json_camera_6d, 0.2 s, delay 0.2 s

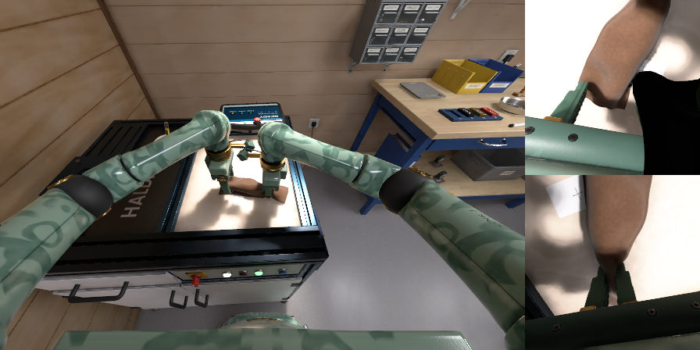R 19 50 578, -6 66 75, 3 -75 66, 11. L -112 21 581, 5 66 75, -3 75 -66, 67. Base. Head 0 49. Camera 1388, 0 -66 -75
{"right": {"position": [0.019, 0.050, 0.578], "rotation": [-0.998, -0.061, -0.021, 0.032, -0.751, 0.660], "gripper": 0.011}, "left": {"position": [-0.112, 0.021, 0.581], "rotation": [0.998, -0.011, -0.054, -0.027, 0.754, -0.657], "gripper": 0.067}, "base": [0.000, 0.000, 0.000], "head": [0.000, 0.850]}

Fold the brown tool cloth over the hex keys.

{"right": {"position": [0.019, 0.051, 0.578], "rotation": [-0.998, -0.062, -0.022, 0.032, -0.751, 0.659], "gripper": 0.008}, "left": {"position": [-0.123, 0.027, 0.573], "rotation": [0.999, 0.002, -0.039, -0.027, 0.755, -0.655], "gripper": 0.062}, "base": [0.000, 0.000, 0.000], "head": [0.002, 0.851]}
